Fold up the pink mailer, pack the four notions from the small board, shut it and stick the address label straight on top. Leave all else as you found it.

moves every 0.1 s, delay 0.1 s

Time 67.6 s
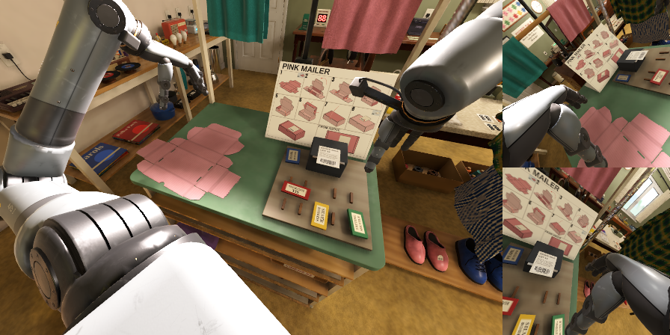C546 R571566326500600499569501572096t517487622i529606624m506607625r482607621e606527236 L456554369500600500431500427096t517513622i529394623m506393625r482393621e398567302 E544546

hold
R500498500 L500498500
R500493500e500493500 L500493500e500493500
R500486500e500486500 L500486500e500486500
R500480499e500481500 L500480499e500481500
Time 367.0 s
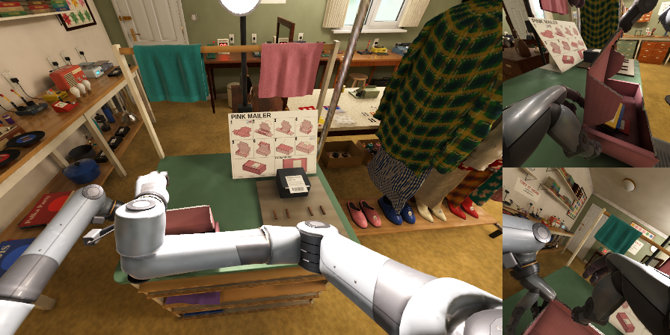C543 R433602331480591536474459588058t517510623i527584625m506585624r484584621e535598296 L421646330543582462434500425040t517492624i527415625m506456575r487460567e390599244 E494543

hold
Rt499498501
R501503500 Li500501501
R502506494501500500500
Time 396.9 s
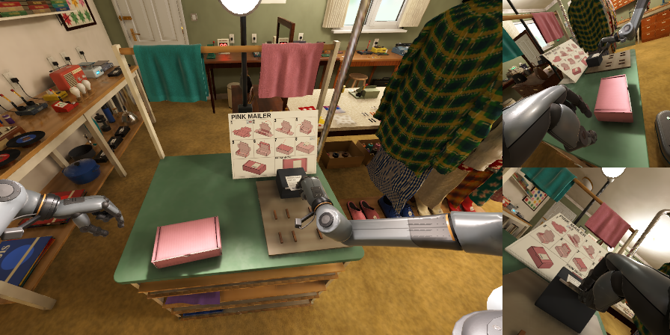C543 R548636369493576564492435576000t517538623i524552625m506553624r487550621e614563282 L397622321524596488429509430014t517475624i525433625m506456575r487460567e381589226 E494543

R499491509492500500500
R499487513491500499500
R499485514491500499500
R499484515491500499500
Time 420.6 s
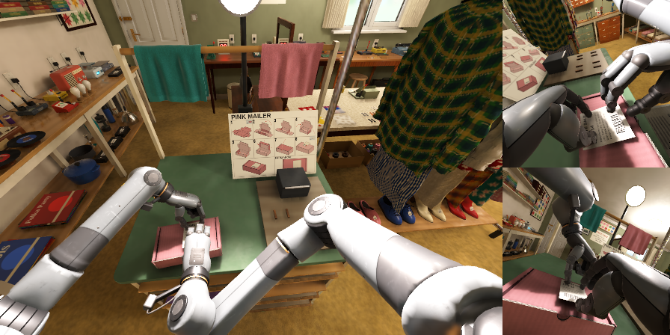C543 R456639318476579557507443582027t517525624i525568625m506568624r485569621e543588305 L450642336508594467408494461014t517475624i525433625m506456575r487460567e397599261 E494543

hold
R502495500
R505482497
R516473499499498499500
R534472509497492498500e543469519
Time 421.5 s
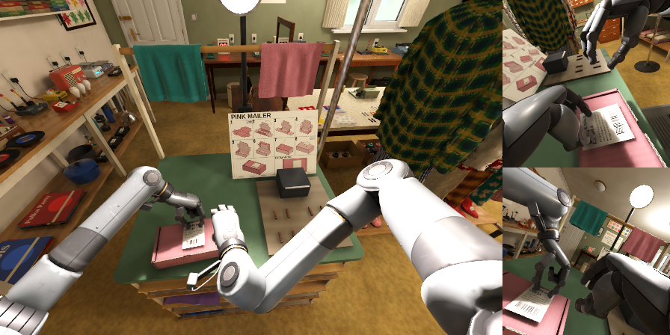C543 R478622324471584546489449585027t517525624i525568625m506568624r485569621e569569312 L450641335508594466408493461011t515471623i526431625m506456575r487460567e396599260 E494543

R553475521495486495500e577439465 L498497507t502503501
R550477520496487496500e567447453 L499499504t502504501
R539483516497490497500 Li500501500
R520492508
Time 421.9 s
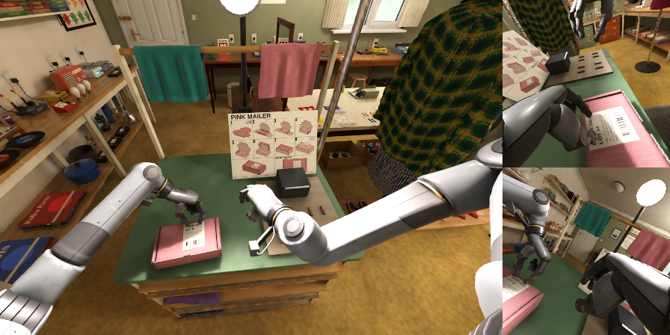C543 R500612332468588535469456584027t517525624i525568625m506568624r485569621e601543299 L449640338508594466408494461013t516474623i525432625m506456575r487460567e397598262 E494543

R505498503
hold
hold
hold
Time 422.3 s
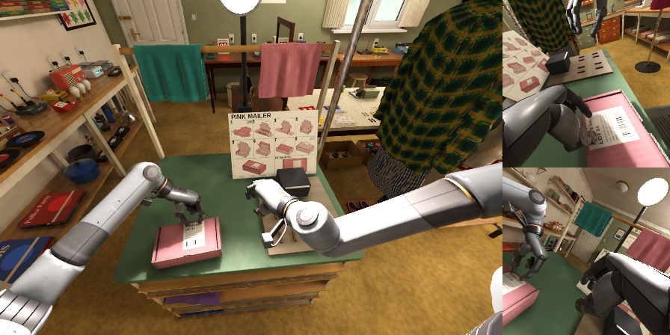C543 R503611333468589533466457584027t517525624i525568625m506568624r485569621e607539292 L449640338508594466408494461014t517475624i525433625m506456575r487460567e397598262 E494543

hold
R501500499
hold
hold
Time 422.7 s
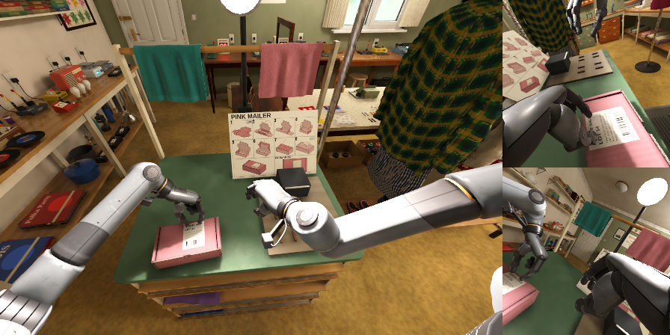C543 R503611333468589533467457584027t517525624i525568625m506568624r485569621e607539292 L449640338508594466408494461014t517475624i525433625m506456575r487460567e397598262 E494543

hold
L500505500
L500510500
L500508500
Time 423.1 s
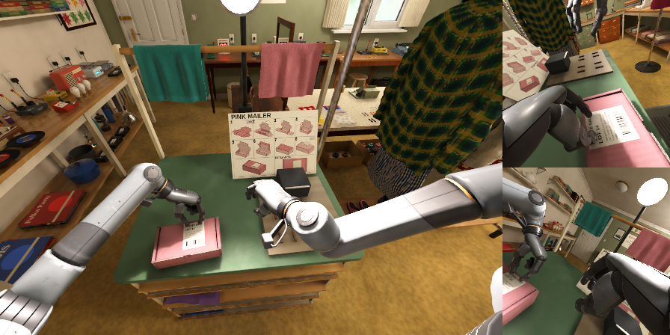C543 R503611333468589533467457584027t517525624i525568625m506568624r485569621e607539292 L449642338508594466408494461014t517475624i525433625m506456575r487460567e397598262 E494543

hold
L500504499
Li500499500
L499500498
L500496496
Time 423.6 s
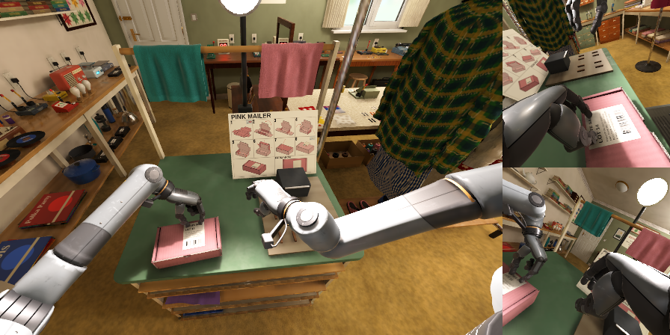C543 R503611333468589533467457584027t517525624i525568625m506568624r485569621e607539292 L449642338508594466408494461014t517475624i525433625m506456575r487460567e397599262 E494543

L502495487
L504498480
L503504484
L502507493
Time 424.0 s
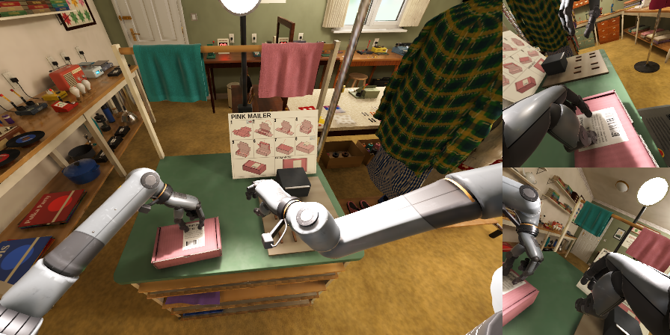C543 R503611333468589533467457584027t517525624i525568625m506568624r485569621e607539292 L450641332508594467408494461014t517475624i525432625m506456575r487460567e395599258 E494543

L500506500
L500504501
hold
Lt499499500
L500500499
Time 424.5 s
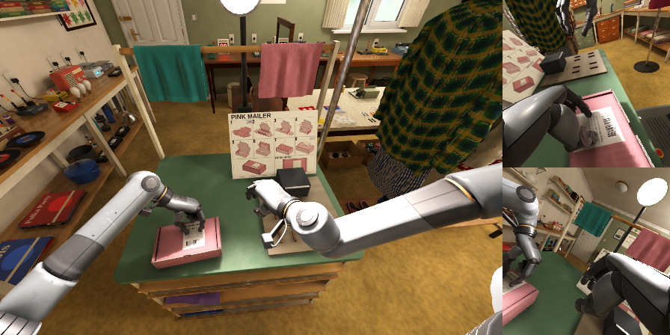C543 R503611333468589533467457584027t517525624i525568625m506568624r485569621e607539293 L450643331508594467408494461015t517476624i525433625m506456575r487460567e395600257 E494543

L500496497
L501495493t499499500
L502498490
L502504492t501500500
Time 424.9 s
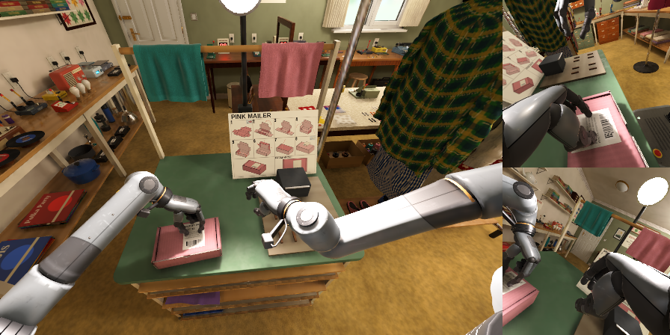C543 R503611333468589533467457584027t517525624i525568625m506568624r485569621e607539292 L451641329508594466408494461014t516475624i525432625m506456575r487460567e395599255 E494543

L501507496t501500500
L500506499
L500504500
hold
Lt499500500
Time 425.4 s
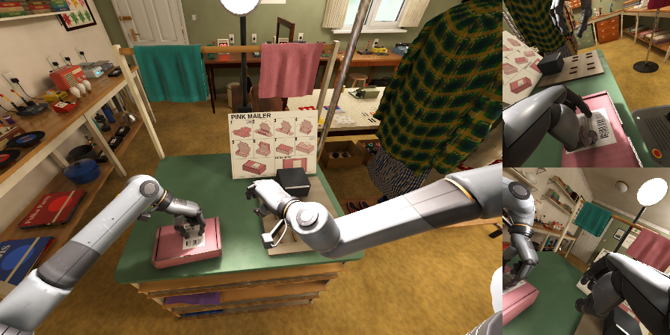C543 R503611333468589533467457584027t517525624i525568625m506568624r485569621e607539293 L451643328508594467408494461014t517475624i525433625m506456575r487460567e394600254 E494543

L500500498
L500496497
L501496493
L502498489
L502503491
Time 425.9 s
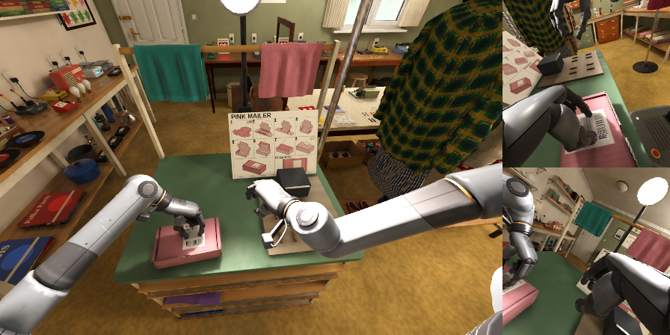C543 R503611333468589533467457584027t517525624i525568625m506568624r485569621e607539292 L451642326508594466408494461014t517475624i525432625m506456575r487460567e394600252 E494543

L501507496
L500506500
L500504500
L500504500
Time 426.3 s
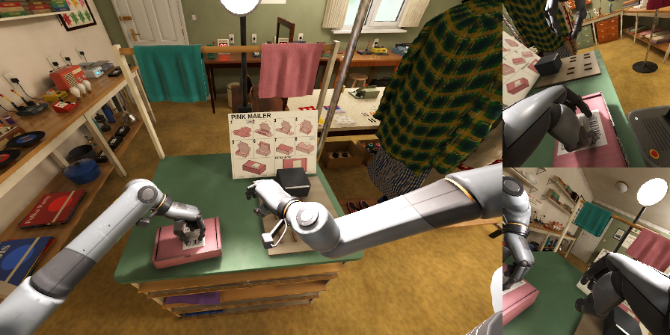C543 R503611333468589533467457584027t517525624i525568625m506568624r485569621e607539292 L452643324508594467408494461014t517475624i525432625m506456575r487460567e393600251 E494543

hold
L500500499
L500496497
L501496492
L502498489
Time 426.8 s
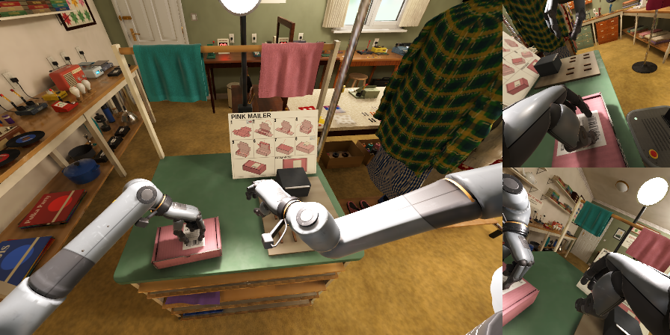C543 R503611333468589533467457584027t517525624i525568625m506568624r485569621e607539292 L452642323508594466408494461014t517475624i525432625m506456575r487460567e393600250 E494543

L502503491
L501507496
L501506499
L500504500
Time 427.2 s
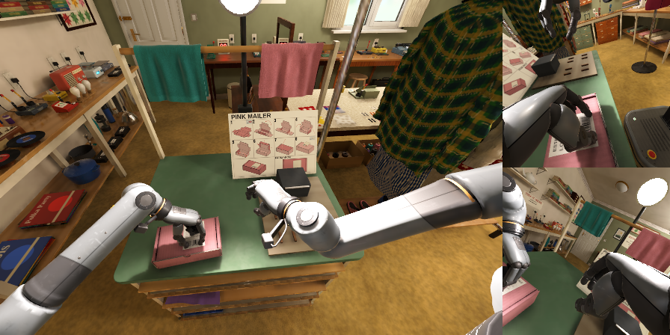C543 R503611333468589533467457584027t517525624i525568625m506568624r485569621e607539292 L452643320508594467408494461014t517475624i525432625m506456575r487460567e392601247 E494543

hold
hold
L500505500
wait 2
Rt500495500i500505500m500505500r500505500 L500495499t500505500i501494500
Rt500489500i501511500m500511500r499511500 L498485499t499512500i501487500
Rt500485500i501515500m500516500r499515500 L494477500t500517500i502483500
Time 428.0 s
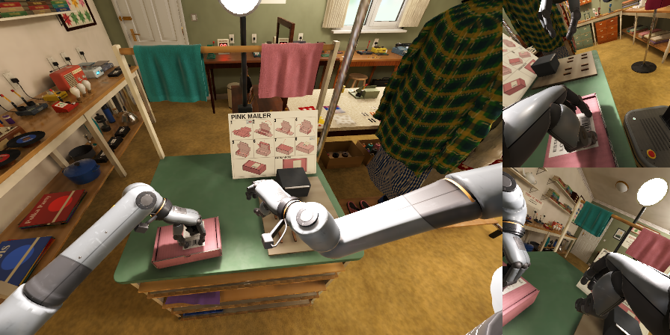C543 R503611333468589533467457584028t517524624i526569625m506569624r485570621e607539292 L452642320507594466408493461016t517476624i525431625m506456575r487460567e392600247 E494543

Rt500482500i502517500m500518500r498517500 L486475498t500518500i502483500
Rt500483500i502516500m500517500r499516500 L467474497t500516500i501485500
Rm500511500r499511500 L450473495
L443473494
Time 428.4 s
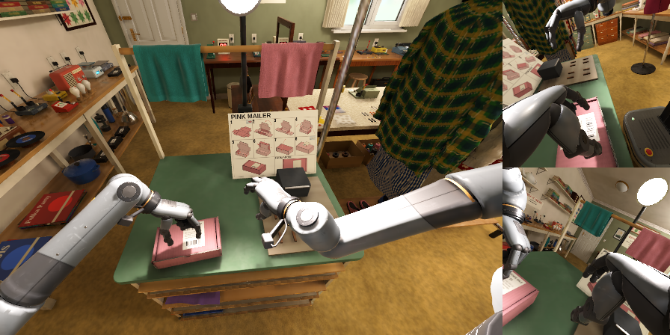C543 R503611333468589533467457584068t517505624i527589625m506589625r484589621e607539292 L445632319508594467408494461046t517496624i527411625m506456575r487460567e388596246 E494543

L441473494
L441473494
L442472494
L444473495
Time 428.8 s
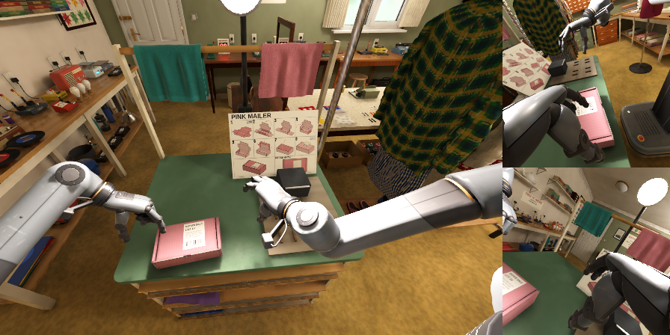C543 R503611333468589533467457584079t517499624i528594625m506595625r483594621e607539292 L420620317508594467408494461054t516501624i528406625m506456575r487460567e381587239 E494543

L449476495
L468486497e493484498
L489495499
hold
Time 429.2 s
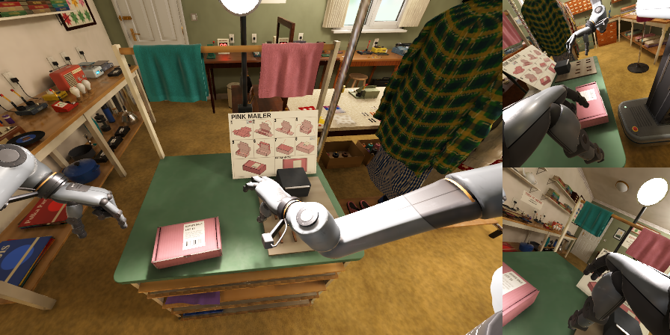C543 R503611333468589533467457584079t517499624i528594625m506595625r483594621e607539292 L401610315508594467408494461054t516501624i528406625m506456575r487460567e377580237 E494543

L501500500
hold
hold
hold
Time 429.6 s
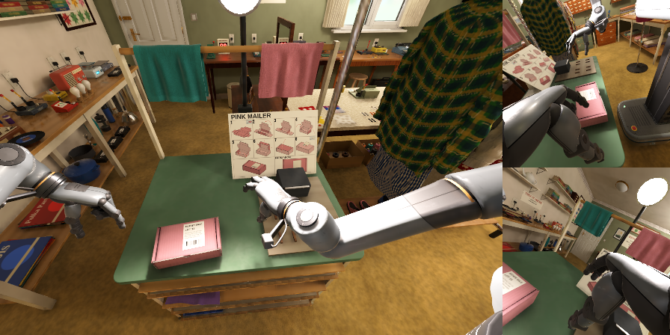C543 R503611333468589533467457584079t517499624i528594625m506595625r483594621e607539292 L400610315508594466408494462054t516501624i528406625m506456575r487460567e376579237 E494543

hold
L500500500
hold
hold
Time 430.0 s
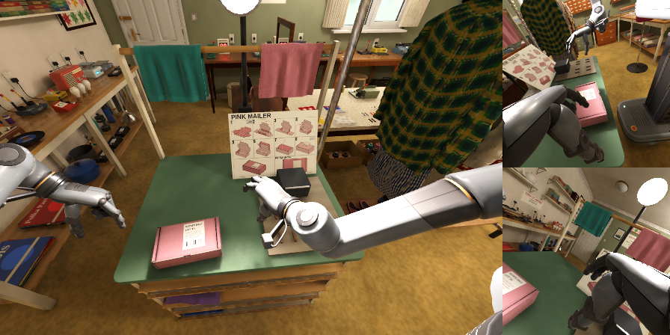C543 R503611333468589533467457584079t517499624i528594625m506595625r483594621e607539292 L400610315508594466408494462054t516501624i528406625m506456575r487460567e377579238 E494543

hold
hold
hold
hold
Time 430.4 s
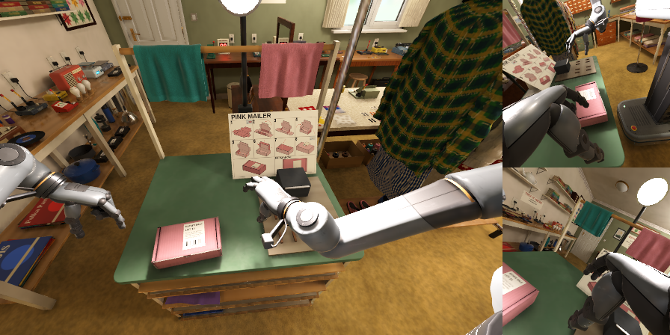C543 R503611333468589533467457584079t517499624i528594625m506595625r483594621e607539292 L400610315508594466408494462054t516501624i528406625m506456575r487460567e377579238 E494543

done
